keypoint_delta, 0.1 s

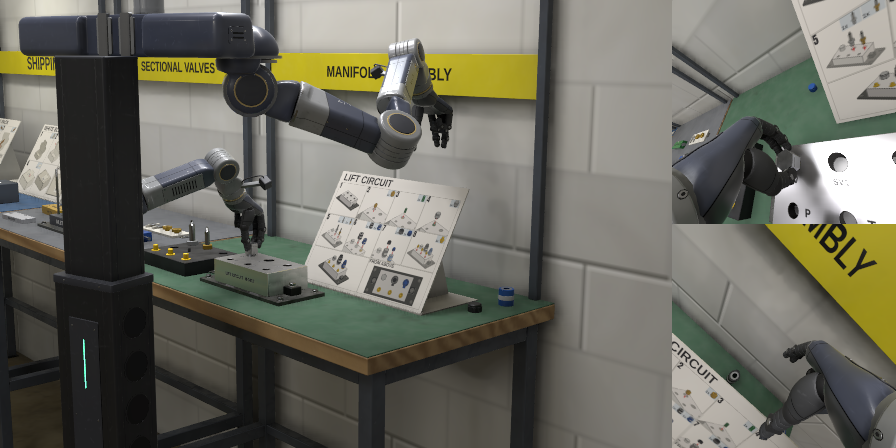R 215 220 2223, 0 100 0, 62 0 79, 96, tips 15 -12 123, 24 105 124, 6 106 125, -10 40 66, -21 39 60. L -209 476 2298, 0 100 -1, -39 -1 -92, 25, tips 15 -28 124, 24 -68 125, 6 -68 125, -10 -43 56, -22 -41 51. Base. Camera 571, 0 18 98, 100 0 0

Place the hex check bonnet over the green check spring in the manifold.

R500500500t500500500i500500500m500500500r500500500l500500500 L499500500496501520505501478t499488497i499507498m500506498r500500500l500500500 B500500500
